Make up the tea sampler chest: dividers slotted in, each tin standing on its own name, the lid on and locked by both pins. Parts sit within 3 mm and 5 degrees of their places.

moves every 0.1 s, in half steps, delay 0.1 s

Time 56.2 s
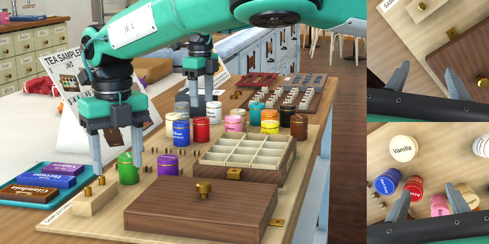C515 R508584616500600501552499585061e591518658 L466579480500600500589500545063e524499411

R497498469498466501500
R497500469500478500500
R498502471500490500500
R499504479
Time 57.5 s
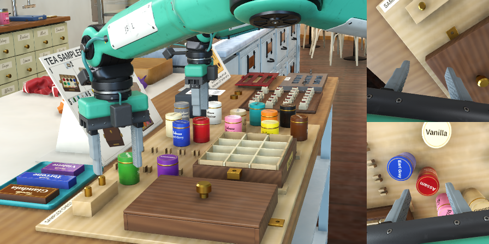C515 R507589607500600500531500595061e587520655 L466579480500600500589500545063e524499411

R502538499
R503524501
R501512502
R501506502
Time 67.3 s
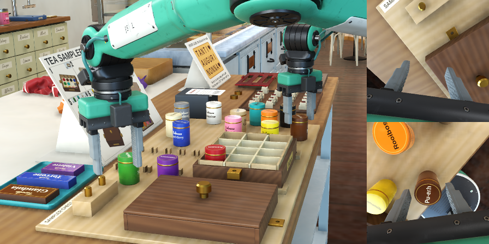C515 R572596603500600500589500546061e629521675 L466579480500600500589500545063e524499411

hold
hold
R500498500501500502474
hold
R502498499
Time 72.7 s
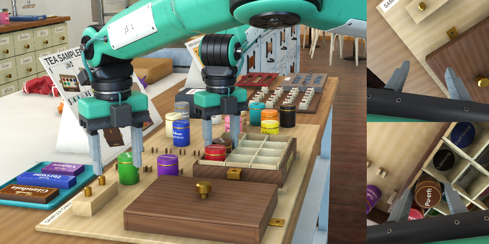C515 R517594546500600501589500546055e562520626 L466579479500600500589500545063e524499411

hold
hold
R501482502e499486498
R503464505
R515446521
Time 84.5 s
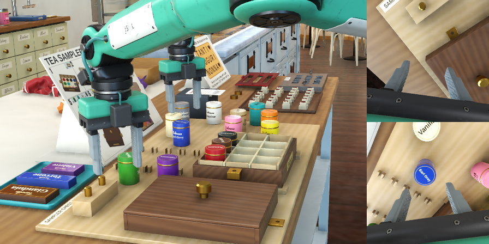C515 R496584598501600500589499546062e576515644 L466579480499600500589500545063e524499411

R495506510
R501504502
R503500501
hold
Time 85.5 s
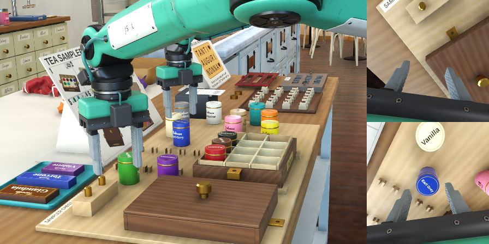C515 R494589600500600500589500546059e575517644 L466579479500600500589500545063e524499411

R502536499
R503524501
R503512501
R501506502
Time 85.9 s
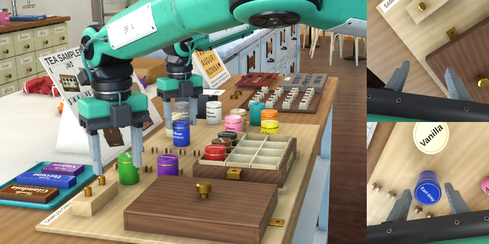C515 R494596600500600500589500546059e575521644 L466580480500600500589500545063e524499411

hold
R503500501
R503500501500500500476
hold
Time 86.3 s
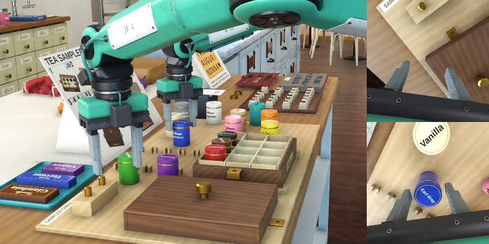C515 R494596600500600500589500546057e575522644 L466579480500600500589500545063e524499411

hold
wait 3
R503482501
R503464501
R502432499
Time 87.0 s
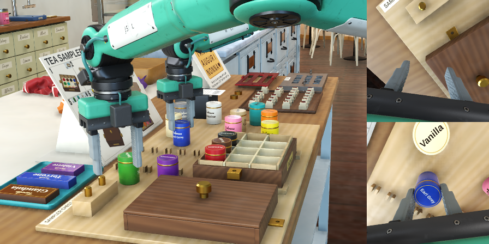C515 R494596600500600500589500546043e575521644 L466580480500600500589500545063e524499411

R507410496
R522404482
R543418466
R563448446e513466509
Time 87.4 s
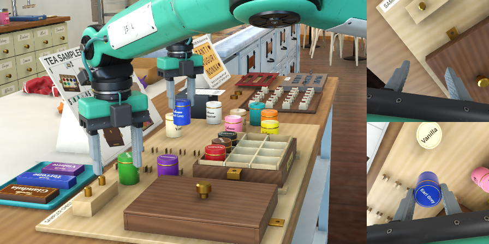C515 R496580598499600500589501546043e577514645 L466579480500600500589500545063e524499411

R577476435e513474509
R583494429e509488506
R582498427
R578502432
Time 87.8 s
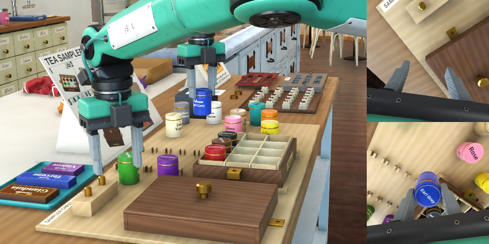C515 R508573588499600501589501546043e580508647 L466579479500600500589500545063e524499411

R571506439
R552512455
R532516473
R516514488
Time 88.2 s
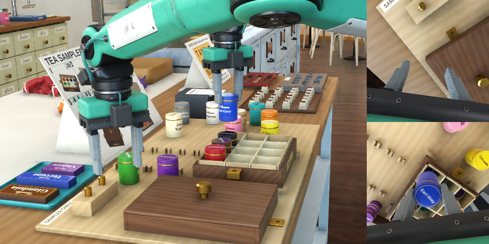C515 R524574574499600500589501546043e580507648 L466579479500600500589500545063e524499411

R507508496
R503502501
R503500501
hold
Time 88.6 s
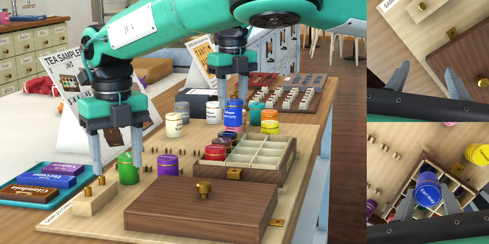C515 R526577572500600500589500546043e580509647 L466580480500600500589500545063e524499411

hold
R501514502
R501532502
R501556502
R503568501e487534491
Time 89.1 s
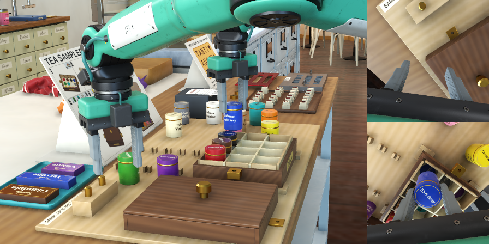C515 R526580572500600500589500546043e579511647 L466579479499600500589500545063e524499411

R503560501e491526494
R502540499
R503524501
R501508502
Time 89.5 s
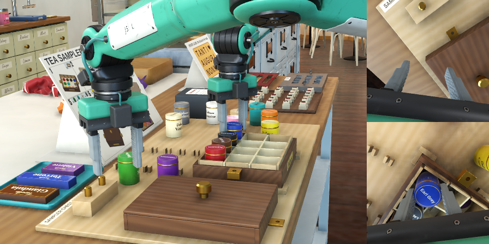C515 R526592572500600500589500546043e578516646 L466580479500600500589500545063e524499411

hold
R503500501500500500512
hold
hold
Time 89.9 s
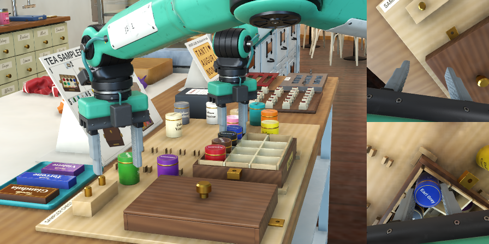C515 R525594572500600500589500546047e578517646 L466579479499600500589500545063e524499411

hold
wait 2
R503484501
R502466503
R508448521500502500500
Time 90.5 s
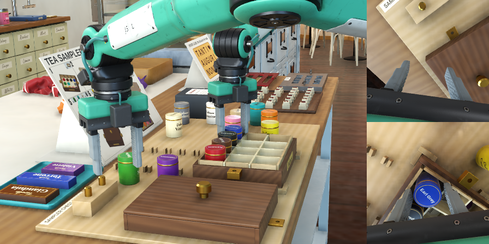C515 R526593572500600500589500546055e578516646 L466580479500600500589500545063e524499411

R517442542500504500500
R526458571500508500500
R534484592500510500503
R537498604500512500500
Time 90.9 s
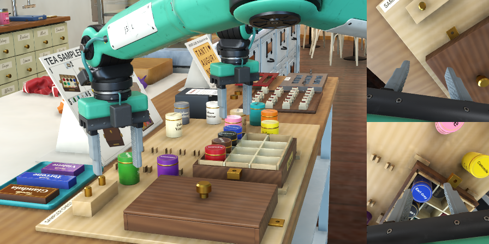C515 R528583580500600500590500543055e585512653 L466579479500600501589500545063e524499411

R538500606500512500500e584498556
R540498605500512500500
R539498603500512500500
R537498604502510499500
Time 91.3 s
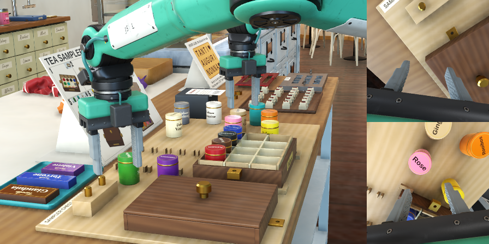C515 R535583602499600500594501535058e603512665 L466579480500600500589500545063e524499411

R536498603502510499503
R536498603500512500500e581504527
R538500602500512500500e578502522
R535502598500512500500
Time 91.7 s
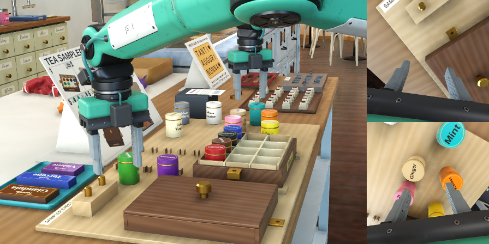C515 R542583623500600500596501528061e621513672 L466579480500600500589500545063e524499411

R532504586502510499500
R524506565
R515508540
R508508521500500500500
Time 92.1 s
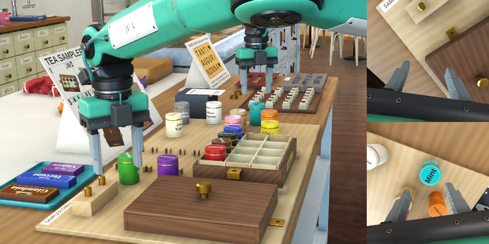C515 R549584641500600500598500521061e635515675 L466579480499600500589500545063e524499411

R504506510
R501504502
R502500499
hold
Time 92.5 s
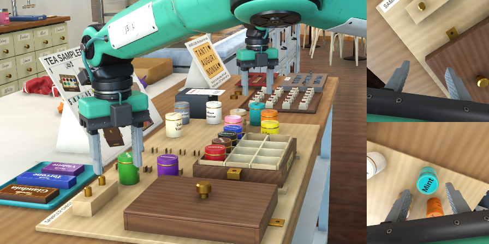C515 R550586644500600500598500521061e637516676 L466579480499600500589500545063e524499411

hold
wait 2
R501498497
R500498496
hold
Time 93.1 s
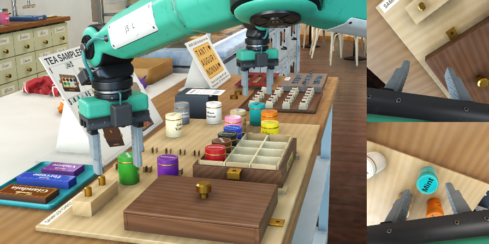C515 R550585644500600500598500521061e637516676 L466579480499600500589500545063e524499411

hold
hold
R502508499
R502522499
R503536501
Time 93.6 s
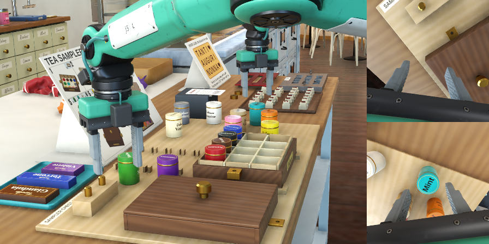C515 R549587644500600500598500521061e636516676 L466579480499600500589500545063e524499411

R503544501
R502538499
R502524499
R502512499
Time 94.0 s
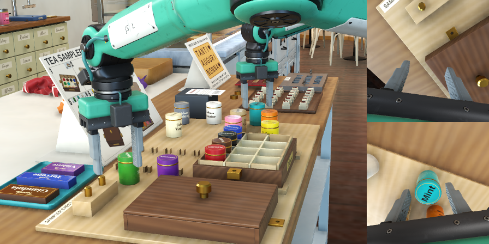C515 R549595644500600500598500521061e635519676 L466579480499600500589500545063e524499411

R502506499
hold
hold
R502498499500500500474
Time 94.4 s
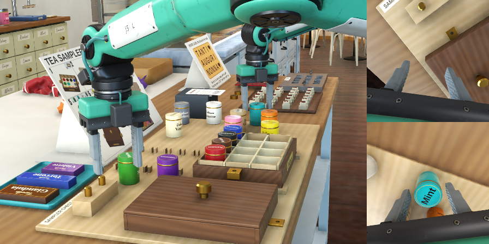C515 R549596644500600500598500521061e635519676 L466579480499600500589500545063e524499411

hold
hold
hold
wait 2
R502482499e497488499
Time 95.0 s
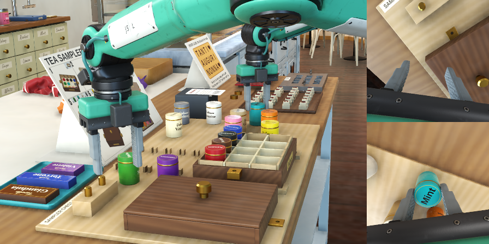C515 R549596644500600500598500521043e635519676 L466579480499600500589500545063e524499411

R502462499
R502430499
R502410492
R494404468
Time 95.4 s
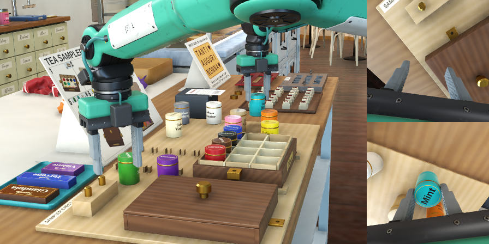C515 R549587644500600500598500521043e636517676 L466579480500600500589500545063e524499411

R489418441500496500500
R484450414500494500500e449474490
R480478397500492500500e431478484
R479496388500492500500e418484478
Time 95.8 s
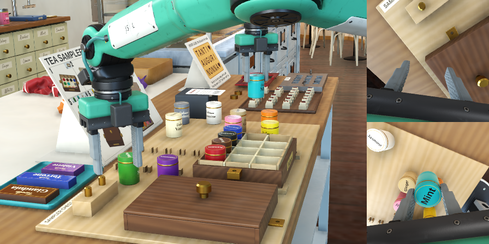C515 R547573630500600500597500524043e631511675 L466579480499600500589500545063e524499411

R479498388500492500500e416486475
R480498390500490500500
R480498390500490500500
R479500388498492501500
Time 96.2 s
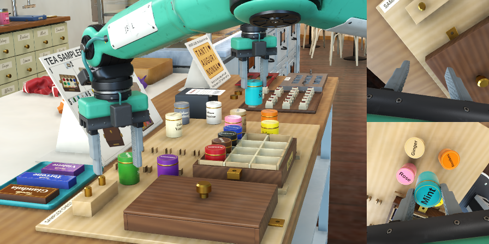C515 R542573607500600501595500530043e614508669 L466579480500600500589500545063e524499411

R479498388498492501500
R480498390498492501500e408492444
R480498390500490500500e410488439
R480498390500490500500e415488435
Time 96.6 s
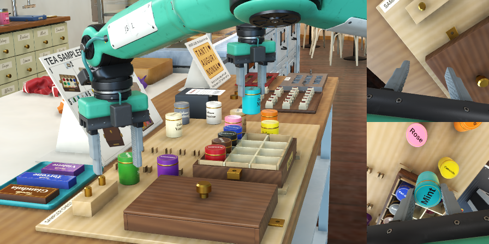C515 R538573584500600500593500536043e595506660 L466579480499600500589500545063e524499411

R480498390498492501500
R479498391498492501500
R480498390500492500500
R481500394500492500500
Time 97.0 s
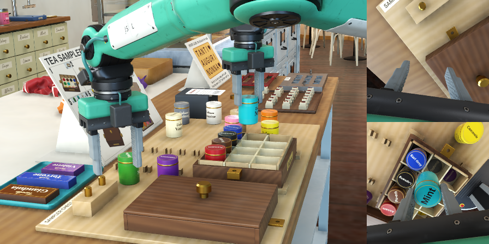C515 R533573561500600500591500542043e578505645 L466579480499600500589500545063e524499411

R484504406498492501500
R488510432
R493514459
R498512482
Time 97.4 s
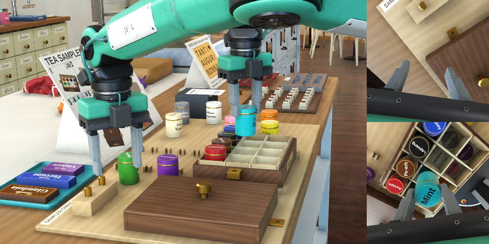C515 R530575543500600500589500545043e566506630 L465580479500600501589500545063e524499411

R501508494
R503502501
hold
hold
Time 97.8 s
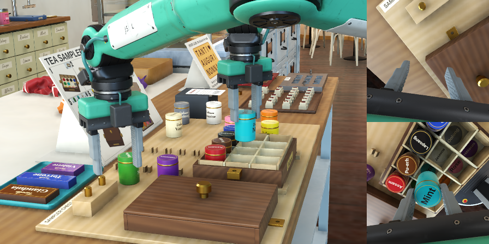C515 R530576542500600500589500545043e564507627 L466579480500600500589500545063e524499411

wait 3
R502498503
hold
R504500502
hold
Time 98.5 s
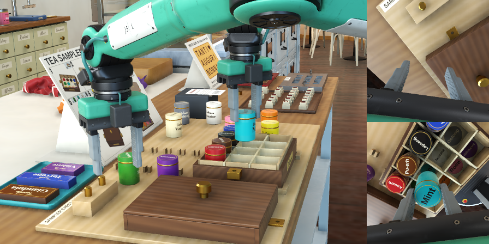C515 R530576542500600500589500545043e564507628 L466579479500600500589500545063e524499411

hold
R503512501e497502495
R502532503
R502556503
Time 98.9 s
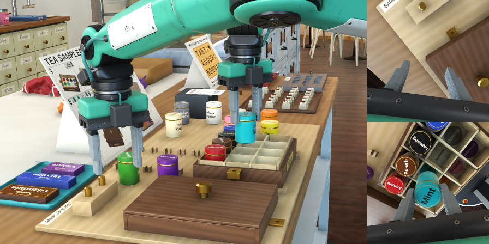C515 R530579542500600500589500545043e564507628 L466579479500600500589500545063e524499411

R503568501
R503560501
R503540501
R503522501
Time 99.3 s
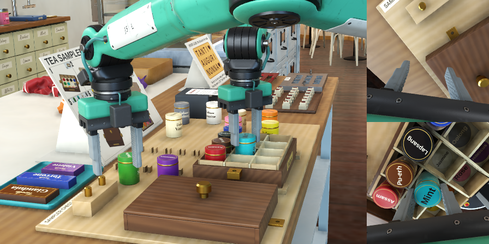C515 R530591542500600500589500545043e563514627 L465580479500600500589500545063e524499411

R503510501
hold
R501500502500500500512
hold
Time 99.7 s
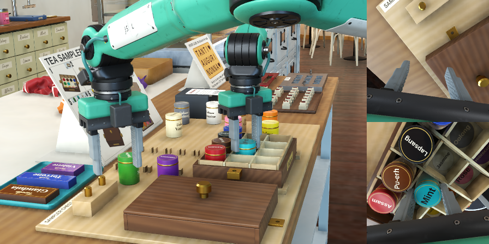C515 R530593542500600500589500545043e563516627 L466579479500600500589500545063e524499411

hold
hold
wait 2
R503480501
R503462505
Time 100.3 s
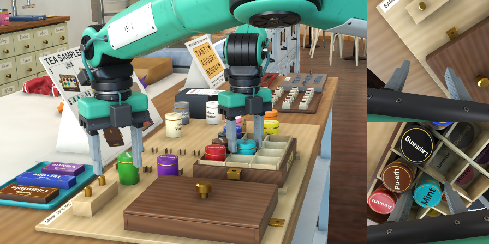C515 R530593542500600500589500545055e563516627 L466580479500600500589500545063e524499411

R499448529
R497446559
R493462591
R493484610e556488571
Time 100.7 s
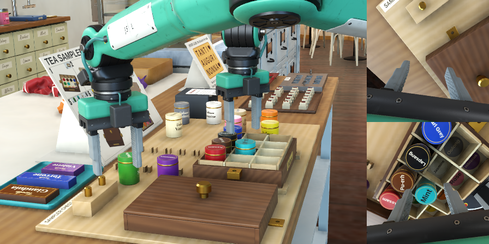C515 R529583550500600500589500546055e566511632 L466580479500600501589500545063e524499411

R492498619
R491498617500500500503
R489500618
R490500620
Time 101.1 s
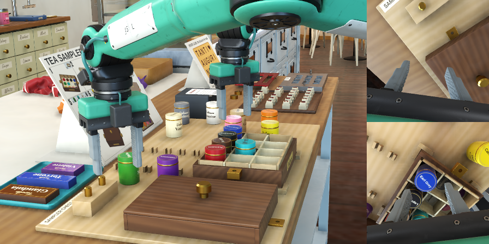C515 R526583574500600500589500546058e579510647 L466579479500600501589500545063e524499411

R492500619
R492498619e554502542
R490498620e555500539
R491498617500500500503e548502531
